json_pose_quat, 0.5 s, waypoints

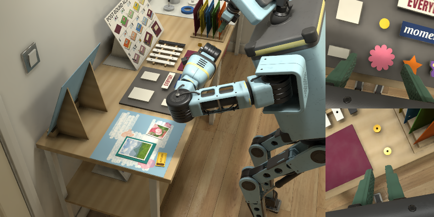R 414 -360 146, 36 -7 -93, -16 -99 1, 20. L 426 63 69, 34 2 -94, 6 -100 0, 76. Base. Camera 25 1365 1144, 29 -69 -66, -93 -38 -1
{"right": {"position": [0.414, -0.360, 0.146], "rotation": [0.018, 0.979, -0.080, 0.186], "gripper": 0.020}, "left": {"position": [0.426, 0.063, 0.069], "rotation": [0.003, -0.985, -0.030, -0.172], "gripper": 0.076}, "base": [0.000, 0.000, 0.000]}

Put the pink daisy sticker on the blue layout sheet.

{"right": {"position": [0.413, -0.360, 0.146]}, "left": {"position": [0.426, 0.058, 0.069], "rotation": [0.001, -0.985, -0.029, -0.171]}}
